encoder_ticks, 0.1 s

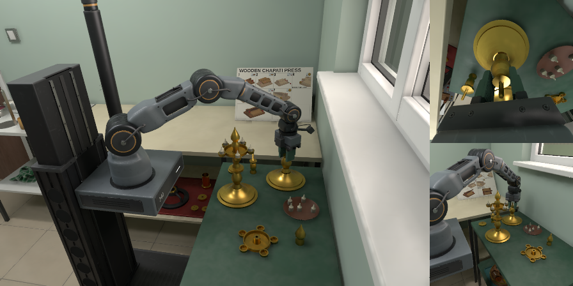R joints -28 60 61 0 59 166, 587 279 121, 0 0 -100, 66 -75 0, 31. Torso joints 486. Base. Camera 579 -804 757, -22 85 -47, 97 22 -6
1730,2735,2742,2048,2715,3941,31,486,0,0,2048

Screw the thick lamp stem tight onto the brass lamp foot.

1730,2734,2741,2048,2717,3941,39,486,0,0,2048
